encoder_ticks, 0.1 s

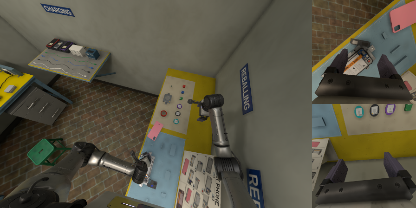R joints 28 16 -20 90 25 -110 109, 537 -224 1140, 1 1 -100, 100 3 1, 94. L joints 18 30 -100 110 -9 -85 -40, 177 94 947, 38 7 -92, 61 -77 19, 78. Torso joints 671. Base. Camera 221 14 1799, 43 10 -90, 22 -98 0
2368,2225,1820,3072,2330,792,3291,94,2254,2386,905,3301,1949,1076,1594,78,671,0,0,2048

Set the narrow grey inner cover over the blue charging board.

2369,2225,1820,3071,2330,792,3291,94,2259,2385,907,3287,1953,1078,1590,78,671,0,0,2048
